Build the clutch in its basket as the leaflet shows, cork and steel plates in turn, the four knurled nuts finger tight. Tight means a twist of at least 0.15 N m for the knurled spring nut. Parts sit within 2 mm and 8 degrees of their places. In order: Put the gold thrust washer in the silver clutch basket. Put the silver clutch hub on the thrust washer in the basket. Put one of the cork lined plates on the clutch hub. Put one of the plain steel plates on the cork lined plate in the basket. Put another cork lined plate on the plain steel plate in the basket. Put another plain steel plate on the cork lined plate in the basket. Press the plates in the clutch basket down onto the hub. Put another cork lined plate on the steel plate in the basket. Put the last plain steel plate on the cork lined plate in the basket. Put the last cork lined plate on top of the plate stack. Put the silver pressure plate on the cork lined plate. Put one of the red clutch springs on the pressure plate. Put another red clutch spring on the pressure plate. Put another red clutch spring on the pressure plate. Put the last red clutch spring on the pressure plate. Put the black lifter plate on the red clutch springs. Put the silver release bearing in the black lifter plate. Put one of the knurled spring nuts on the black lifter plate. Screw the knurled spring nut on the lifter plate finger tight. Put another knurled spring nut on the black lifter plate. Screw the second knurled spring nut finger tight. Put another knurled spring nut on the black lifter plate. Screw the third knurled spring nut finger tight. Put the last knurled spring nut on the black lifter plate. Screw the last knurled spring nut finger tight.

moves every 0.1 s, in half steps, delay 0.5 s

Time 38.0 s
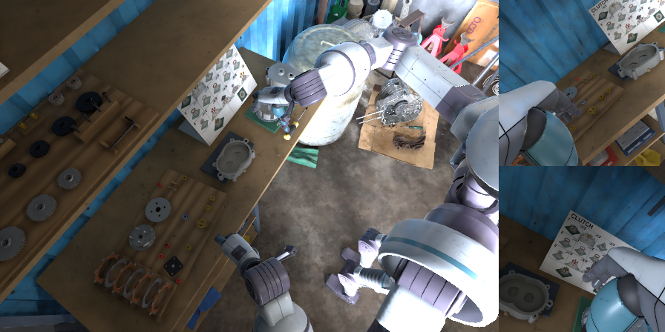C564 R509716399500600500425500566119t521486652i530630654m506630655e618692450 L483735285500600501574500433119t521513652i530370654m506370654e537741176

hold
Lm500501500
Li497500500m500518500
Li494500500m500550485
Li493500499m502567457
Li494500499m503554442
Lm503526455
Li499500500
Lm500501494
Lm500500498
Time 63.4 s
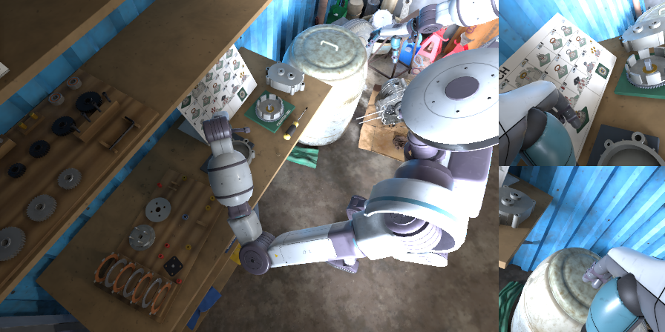C564 R643758515500600500432500573119t521486652i530630654m506630655e726625444 L464759411499600501520501402050t521490653i521394655m509446593e496760288

L426500416500498500500
L426500416500496500500
L425500414
L426500416500496500500
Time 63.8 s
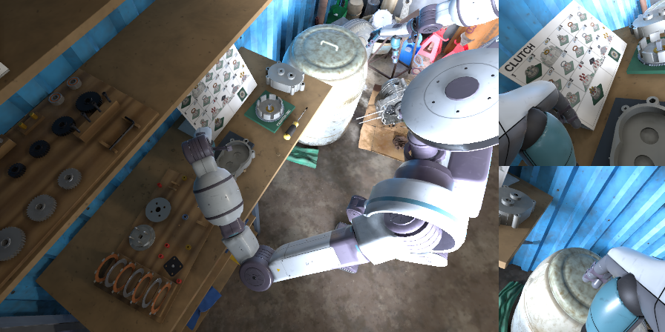C564 R643758515500600500432500573119t521486652i530630654m506630655e726625444 L446759391500600501523501403050t521490653i521394655m509446593e496757276

L424500416
L426500416498496502500
L425500414498496502500
L426502416498496500500
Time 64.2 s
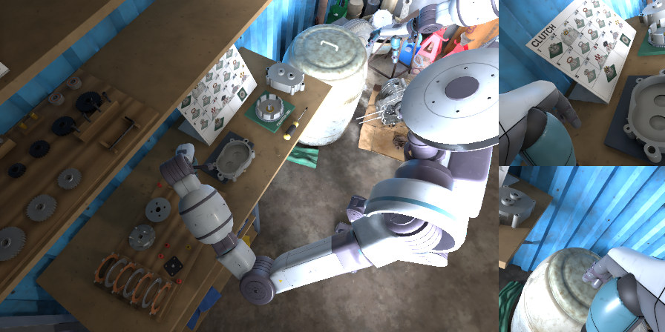C564 R643758515500600500432500573119t521486652i530630654m506630655e726625444 L431760373500600501524501403050t521490653i521394655m509446593e496754267

L426504416500496500500
L426506416500496502500
L426510416498496502500
L426512418498494500500
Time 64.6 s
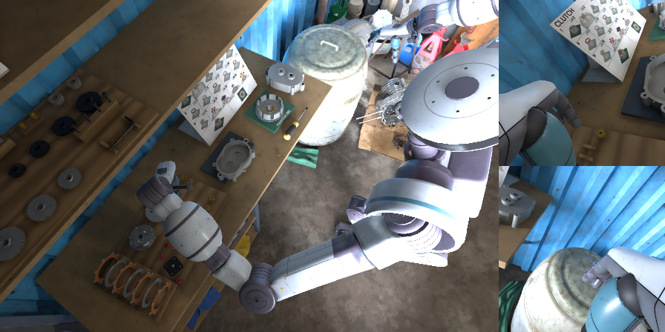C564 R643758515500600500432500573119t521486652i530630654m506630655e726625444 L417760358500600501526501403050t521490653i521394655m509446593e496749261

L426514418
L429524422498496502500
L436530428
L452538448498498502500
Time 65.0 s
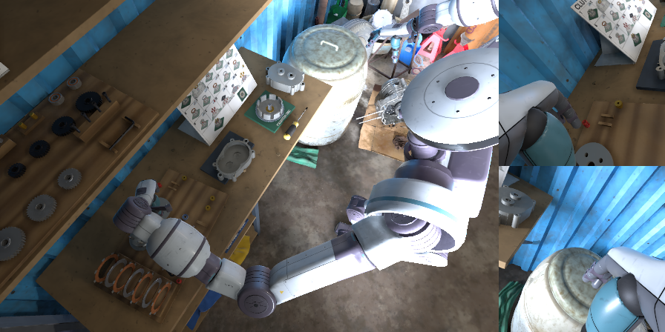C564 R643758515500600500432500573119t521486652i530630654m506630655e726625444 L399760338500600501529501404050t521490653i521394655m509446593e494744259

L470538469
L488528488
hold
hold
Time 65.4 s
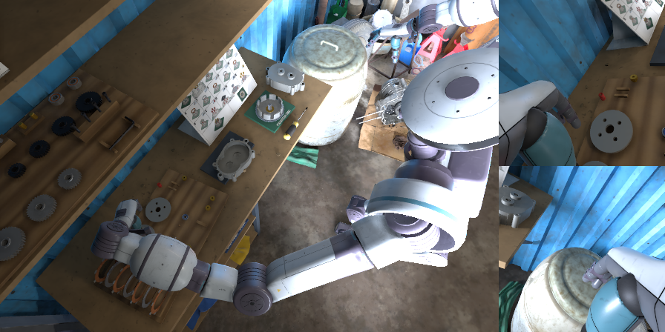C564 R643758515500600500432500573119t521486652i530630654m506630655e726625444 L384764321501600501532501405050t521490653i521394655m509446593e491738261

hold
L500514500
L500526500
L500532500
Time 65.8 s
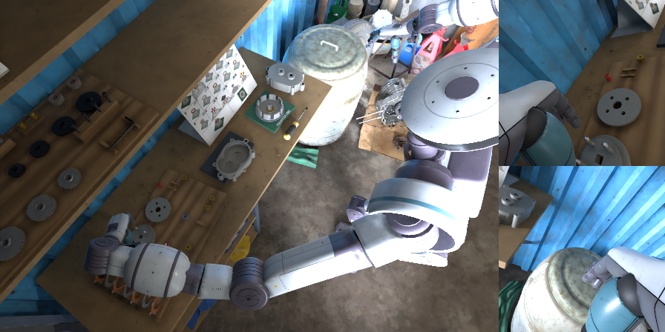C564 R643758515500600500432500573119t521486652i530630654m506630655e726625444 L377771313500600501532501405050t521490653i521394655m509446593e489735264

L500526500
L502524500
L500522500
L500522500e503504495
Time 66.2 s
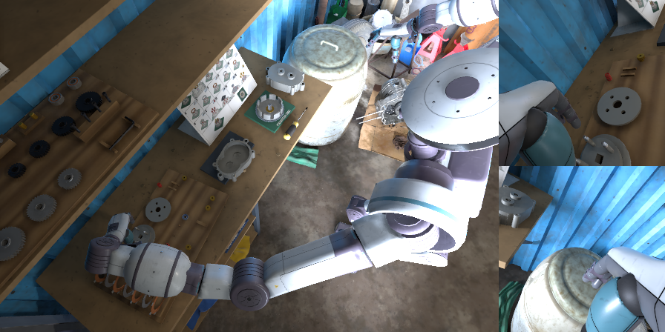C564 R643758515500600500432500573119t521486652i530630654m506630655e726625444 L377771313499600501533501405050t521490653i521394655m509446593e489736263

L500520500
L500512500
L500504500
hold
